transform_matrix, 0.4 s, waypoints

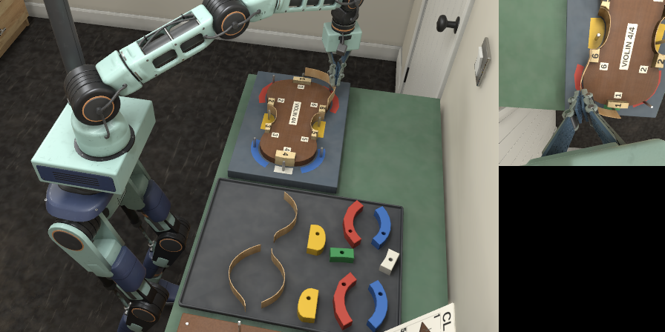R 569 433 112, 0 1 -100, -94 -34 0, 1. Base. Camera 578 -859 1150, -14 65 -75, 98 20 0
matrix: 0.336 -0.942 0.001 0.569 -0.942 -0.336 0.006 0.433 -0.005 -0.003 -1.000 0.112; gripper: 0.001
base: 0.000 0.000 0.000

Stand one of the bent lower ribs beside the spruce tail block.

matrix: 0.336 -0.942 0.001 0.569 -0.942 -0.336 0.006 0.433 -0.005 -0.003 -1.000 0.101; gripper: 0.000
